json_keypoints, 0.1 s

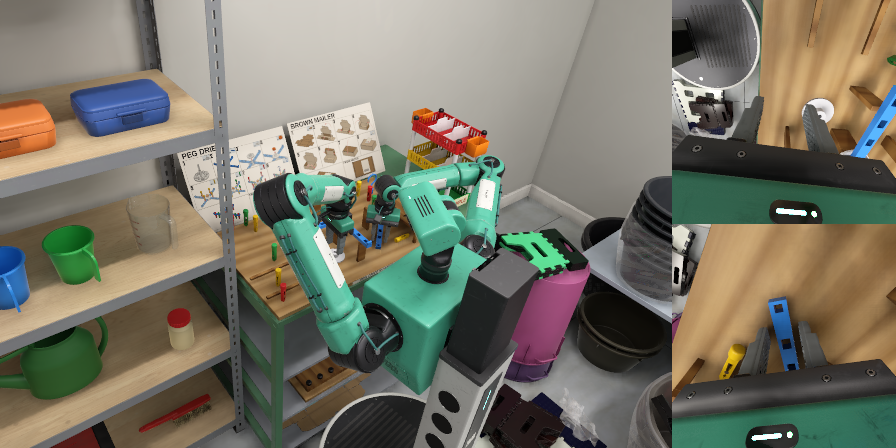R 429 -277 40, 1 0 -100, 81 59 1, 34. L 403 -13 162, 1 -2 -100, 98 -19 2, 46. Base. Camera -418 921 1166, 53 -60 -60, -71 -70 7
{"right": {"points": [427.7, -277.0, 159.9, 407.3, -293.0, 39.6, 450.9, -261.2, 40.1]}, "left": {"points": [401.0, -10.4, 282.2, 435.1, -18.9, 162.8, 370.2, -6.1, 161.7]}, "base": [0.0, 0.0, 0.000]}

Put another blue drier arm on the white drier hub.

{"right": {"points": [425.3, -274.0, 153.5, 404.9, -290.2, 33.3, 448.2, -257.9, 33.7]}, "left": {"points": [401.1, -10.6, 282.2, 435.2, -19.1, 162.8, 370.2, -6.3, 161.6]}, "base": [0.0, -0.1, 0.000]}
